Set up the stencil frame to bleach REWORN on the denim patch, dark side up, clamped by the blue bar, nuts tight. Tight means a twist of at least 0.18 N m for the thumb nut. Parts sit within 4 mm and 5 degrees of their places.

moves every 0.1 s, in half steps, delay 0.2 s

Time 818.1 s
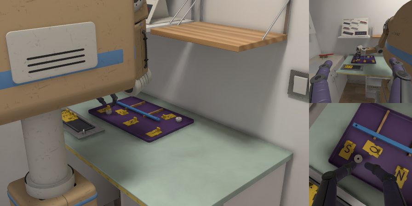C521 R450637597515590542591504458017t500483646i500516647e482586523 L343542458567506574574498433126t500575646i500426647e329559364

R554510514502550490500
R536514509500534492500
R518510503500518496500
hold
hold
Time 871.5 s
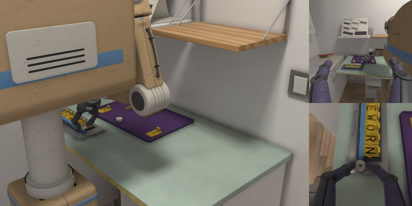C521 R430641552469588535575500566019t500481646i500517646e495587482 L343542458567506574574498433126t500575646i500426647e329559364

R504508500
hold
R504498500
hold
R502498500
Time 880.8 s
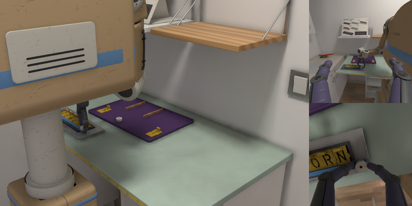C521 R430643553500600500554500416029t500477646i500523646e478588517 L343542458567506574574498433126t500575646i500426647e329559364

R504498498500378500500
R502498500500378502500
R502498500500378502500
R502498500500378502500
R504498498500380502500
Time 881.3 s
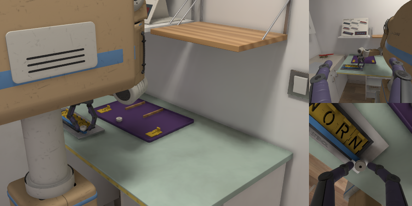C521 R430643553500600500600500510030t500477646i500523647e479590511 L343542458567506574574498433126t500575646i500426647e329559364

R504498500500378502500
R504498500500376500500
R502498500500380500500
R502498498500380502500
R502498500500378502500
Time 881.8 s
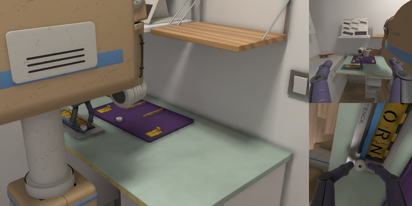C521 R430643553501600500546500589030t500477646i500523647e478590506 L343542458567506574574498433126t500575646i500426647e329559364

R502498500500378502500
R504500500500380500500
R504500498500382500500
R504498500500380500500
R502498500500380500500
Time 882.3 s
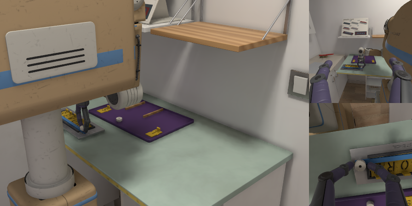C521 R430643553500600500432500573030t500477646i500523647e474591501 L343542458567506574574498433126t500575646i500426647e329559364

R502498500500376500500
R502498500500380500500
R502498500498378500500
R502498500498378500500t500505500i500494500
R502498500500380500500
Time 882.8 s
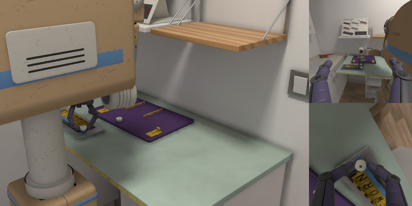C521 R430643553500600500404500471030t500477646i500523647e469590499 L343542458567506574574498433126t500575646i500426647e329559364

R504498500500394500500t500505500i500494500
R504498498500438500500t500501499i500498499
R504498500500478500500t500504498i500493497
R504498500t500508497i500488495
Rt500510497i500485495
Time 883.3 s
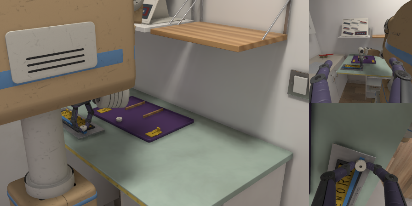C521 R430643553500600500447500415023t500480646i500519647e466590499 L343542458567506574574498433126t500575646i500426647e329559364

R504496500500516500500
R504496500500560500500
R502496500500602500500
R502496500500620500500
R502496500500622500500
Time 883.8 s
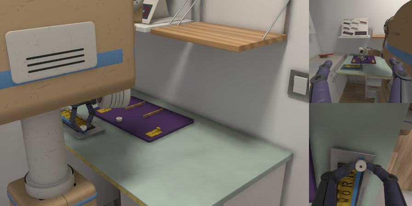C521 R430643553501600500419500442020t500482646i500518647e468590499 L343542458567506574574498433126t500575646i500426647e329559364

R504496500502622500500
R502498500502622500500
R502498500502622502500
R504496500500622502500
R504496500500622500500
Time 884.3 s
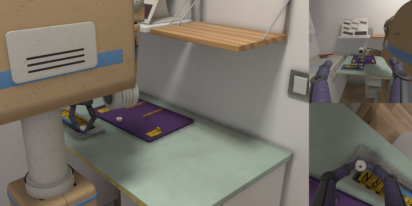C521 R430643553501600500407500537020t500482646i500518647e472590500 L343542458567506574574498433126t500575646i500426647e329559364

R502498500500622500500
R502498500500620500500
R504496500500620500500
R502496500500622500500
R502498500500622500500
